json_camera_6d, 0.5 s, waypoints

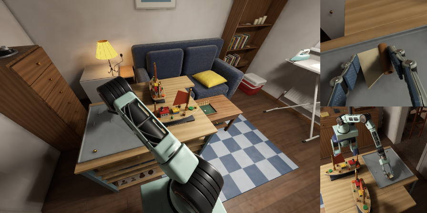R -349 -24 956, -23 -14 96, 96 -21 20, 60. Base. Head -16 45. Camera 1532, 0 -71 -71
{"arm": {"position": [-0.349, -0.024, 0.956], "rotation": [-0.170, -0.969, -0.181, 0.958, -0.206, 0.202], "gripper": 0.060}, "base": [0.000, 0.000, 0.000], "head": [-0.277, 0.785]}

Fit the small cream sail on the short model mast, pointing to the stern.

{"arm": {"position": [-0.285, -0.139, 0.803], "rotation": [-0.043, -0.983, 0.181, 0.999, -0.037, 0.035], "gripper": 0.050}, "base": [0.000, 0.000, 0.000], "head": [-0.276, 0.784]}
